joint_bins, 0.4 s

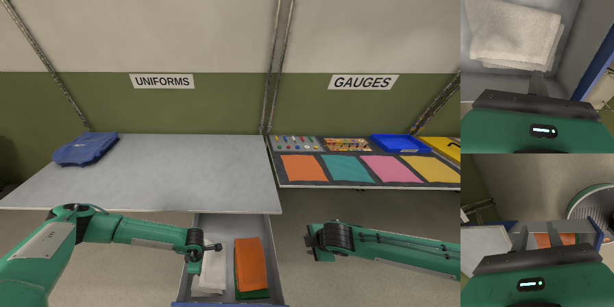R joints 46 72 -89 133 36 -66 -16, 375 -314 888, 25 -1 -97, -97 2 -25, 41. L joints 55 35 -111 108 -123 66 -7, 327 137 744, -18 1 -98, -98 2 18, 0. Torso joints 761. Base. Head 0 40. Camera 139 -1 1562, 77 0 -64, 0 -100 0

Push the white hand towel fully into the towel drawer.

128 128 128 127 127 128 128 94 110 114 121 94 120 107 122 0 129 128 128 128 128 128
